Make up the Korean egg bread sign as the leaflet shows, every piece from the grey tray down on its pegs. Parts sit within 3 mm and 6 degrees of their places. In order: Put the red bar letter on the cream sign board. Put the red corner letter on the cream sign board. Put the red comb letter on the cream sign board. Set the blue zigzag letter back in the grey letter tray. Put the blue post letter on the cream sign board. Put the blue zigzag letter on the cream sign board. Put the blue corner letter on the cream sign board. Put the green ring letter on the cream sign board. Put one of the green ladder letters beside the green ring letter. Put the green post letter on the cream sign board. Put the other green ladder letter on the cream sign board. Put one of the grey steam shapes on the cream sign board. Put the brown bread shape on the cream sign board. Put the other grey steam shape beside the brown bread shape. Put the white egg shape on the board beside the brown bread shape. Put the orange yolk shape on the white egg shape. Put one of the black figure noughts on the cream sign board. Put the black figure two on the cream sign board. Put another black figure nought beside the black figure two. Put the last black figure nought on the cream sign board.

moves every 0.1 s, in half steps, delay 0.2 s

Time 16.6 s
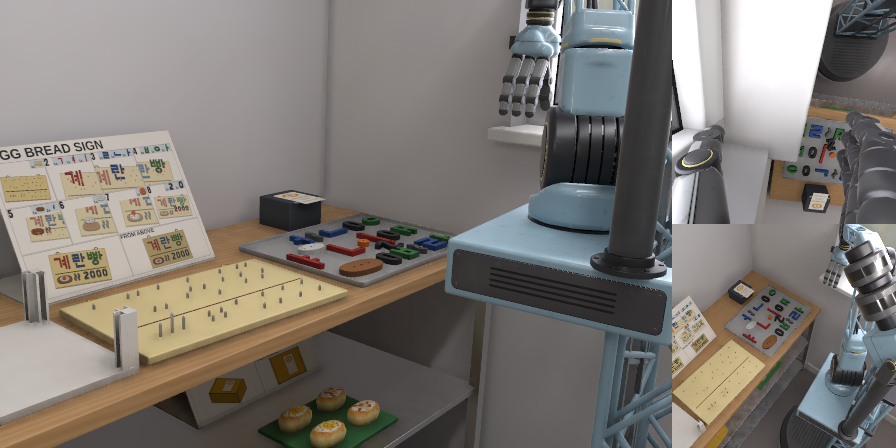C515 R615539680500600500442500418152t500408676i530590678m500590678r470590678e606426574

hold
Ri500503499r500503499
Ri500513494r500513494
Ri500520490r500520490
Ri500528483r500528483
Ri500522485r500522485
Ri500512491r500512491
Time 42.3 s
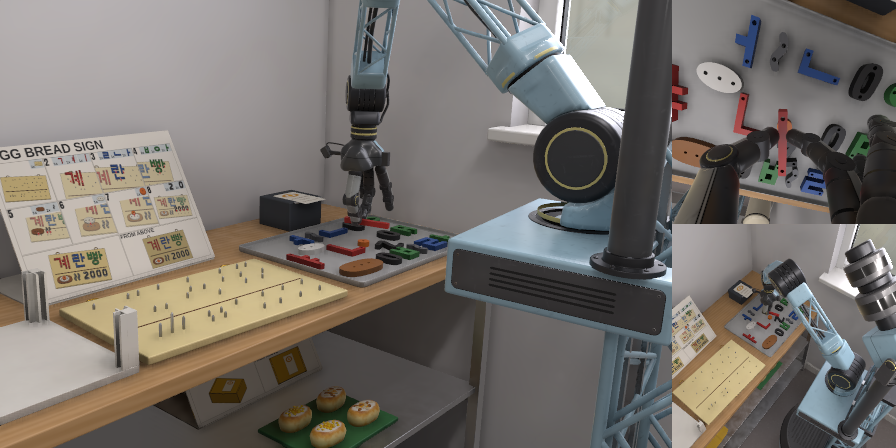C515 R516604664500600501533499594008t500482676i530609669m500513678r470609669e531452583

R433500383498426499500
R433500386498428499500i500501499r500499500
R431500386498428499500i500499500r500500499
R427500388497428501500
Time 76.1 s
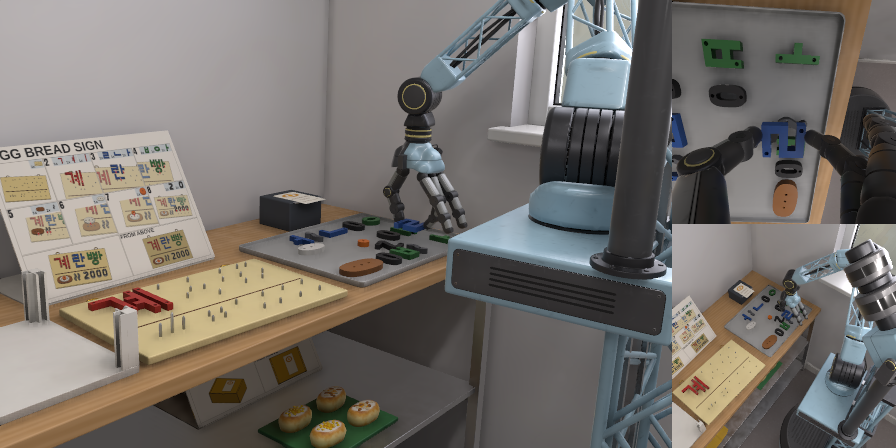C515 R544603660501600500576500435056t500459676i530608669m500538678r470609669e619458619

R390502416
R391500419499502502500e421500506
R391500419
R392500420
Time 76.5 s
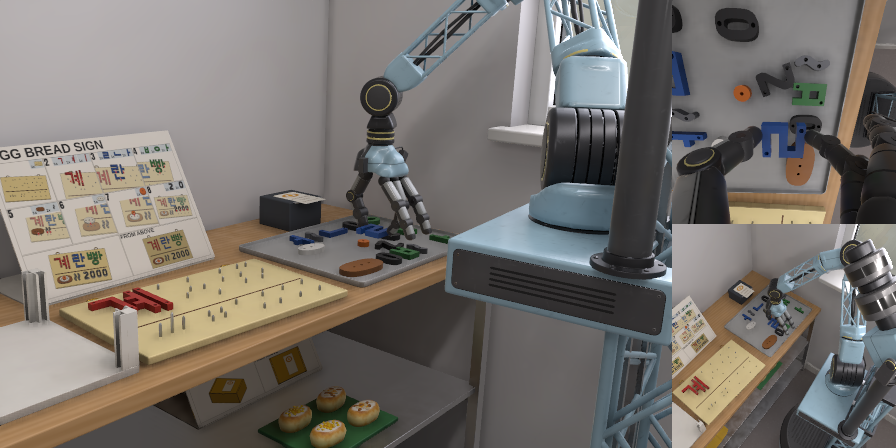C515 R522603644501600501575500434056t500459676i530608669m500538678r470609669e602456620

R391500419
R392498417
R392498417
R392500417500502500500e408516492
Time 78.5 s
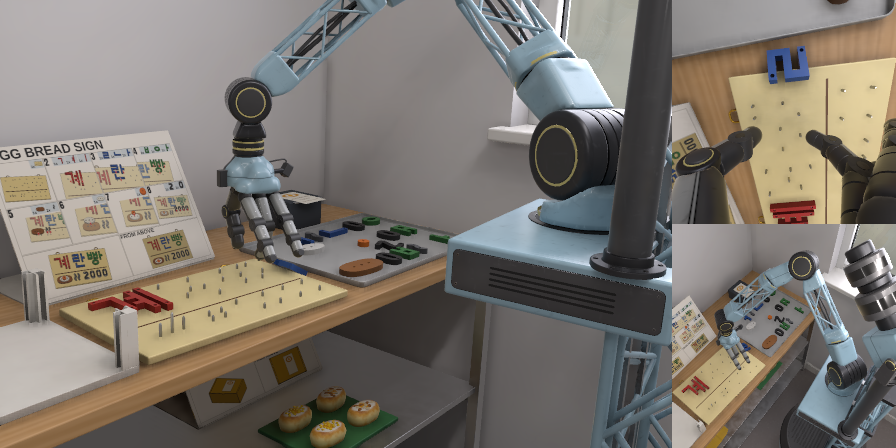C515 R463603600501600500553500415063t500456676i530624657m500542678r470624657e551460610

R516500511500570500500
R515498513500570500500
R515498510500570500500
R515500510500570500500e497482476
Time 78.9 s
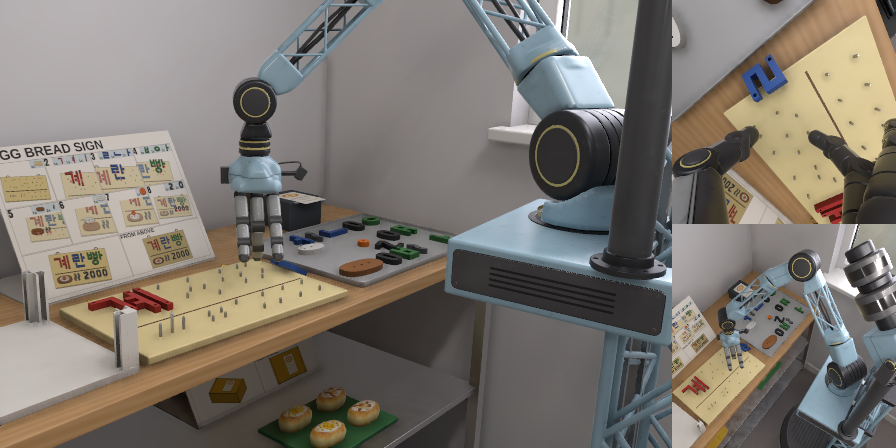C515 R466603602501600500506500400066t500454676i530624657m500544678r470624657e550455604

R515500510500570500500e496484478
R514500512500570500500e495484475
R516498511500570500500e495482472
R516500509500570500500e494484474
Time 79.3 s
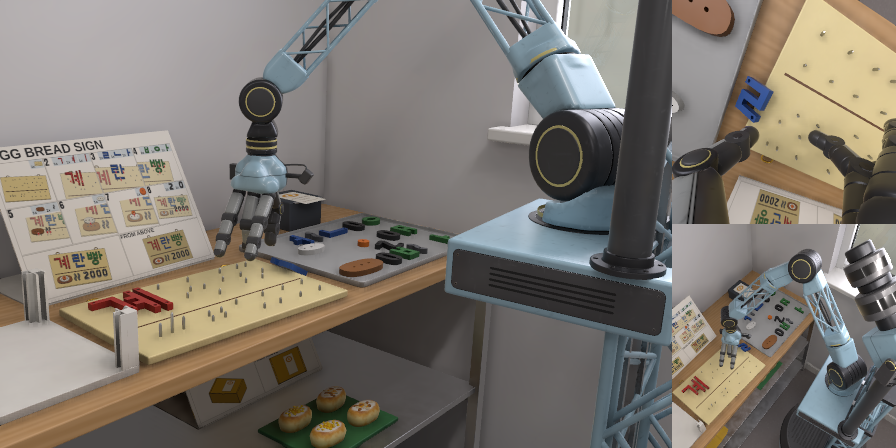C515 R469603604501600500458500409066t500454676i530624657m500544678r470624657e550451599

R516498511500570500500
R515500510500570500500
R515500510500570500500
R515500510501570498500
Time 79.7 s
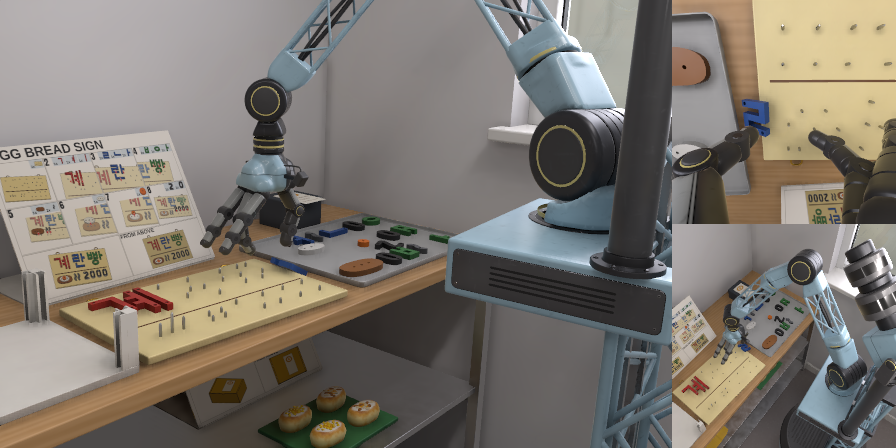C515 R472603606500600499420500441066t500454676i530624657m500544678r470624657e549448593

R514500512501570498500
R515500510500570500500
R516500511502570501500
R516500511502570501500
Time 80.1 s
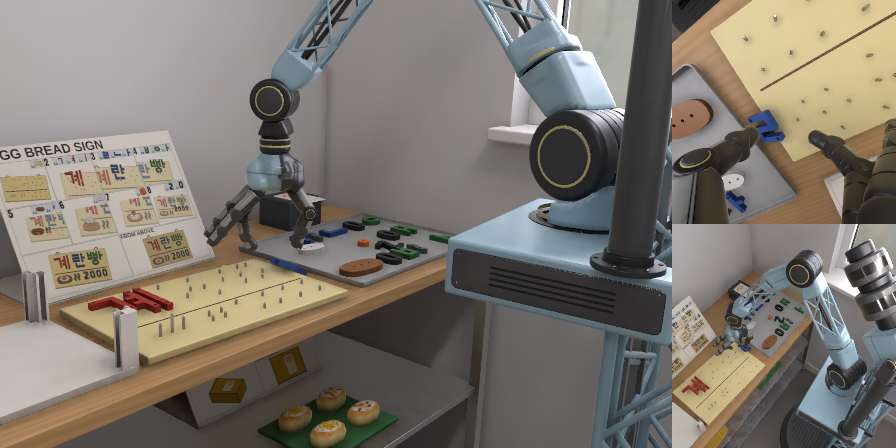C515 R475603608501600499401501486066t500454676i530624657m500544678r470624657e546445588

R513502509500570500500
R513504509500566500500
R513504509500560500500
R511504508500550500500
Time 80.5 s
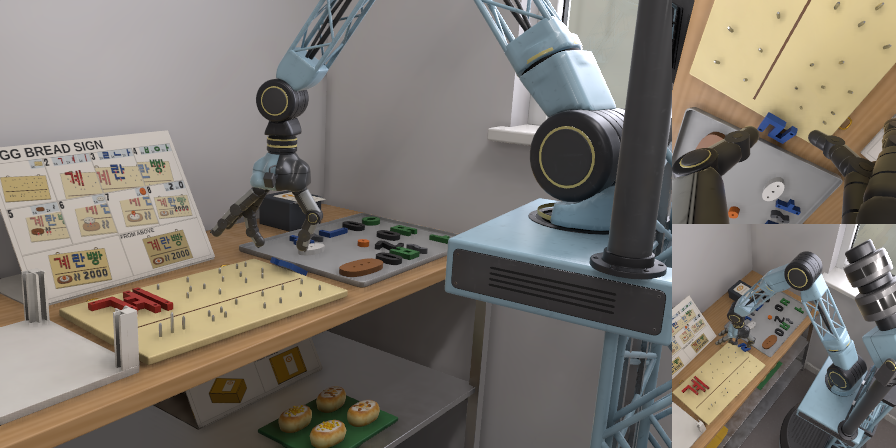C515 R478604610500600499407500536066t500454676i530624657m500544678r470624657e545444583

R509504508500542500500
R505508506500528500500
R503512502502518501500
hold
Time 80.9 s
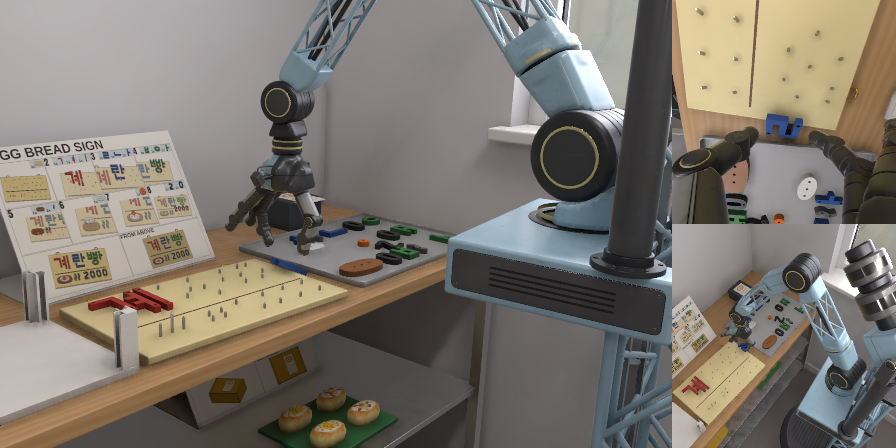C515 R480605612500600499424500565066t500454676i530624657m500544678r470624657e543443581

R502504501
hold
hold
hold
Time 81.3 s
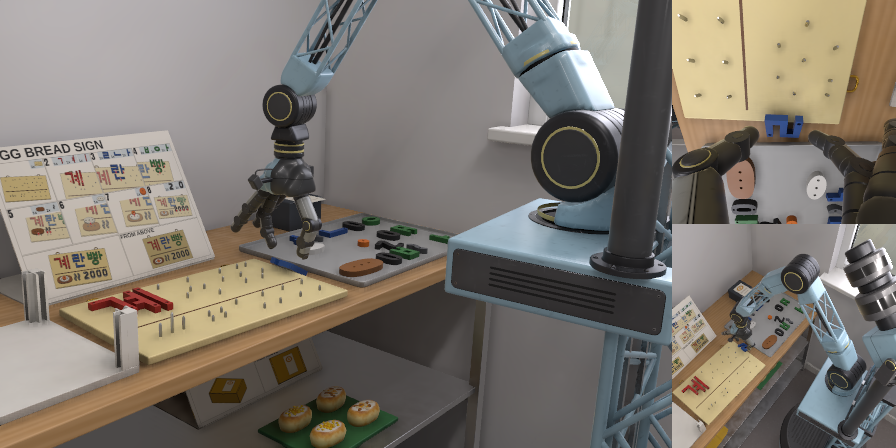C515 R481606612499600500427499569066t500454676i530624657m500544678r470624657e542444580

R500502500496500502500
R502502501491500506500
R503504502488500511500
R505504503485502514500
R505508503480502518500
